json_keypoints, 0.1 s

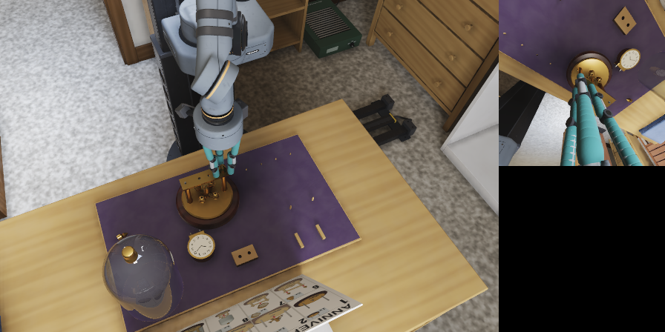R 493 -127 143, 0 0 -100, 99 -17 0, 26. Base. Camera 1005 -293 975, -49 23 -84, 41 91 0
{"arm": {"points": [493.1, -126.6, 263.2, 470.5, -123.3, 143.1, 515.6, -131.1, 143.2]}, "base": [0.0, 0.0, 0.000]}

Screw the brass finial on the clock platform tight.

{"arm": {"points": [493.7, -127.4, 263.0, 470.9, -123.9, 143.1, 515.6, -130.7, 143.0]}}
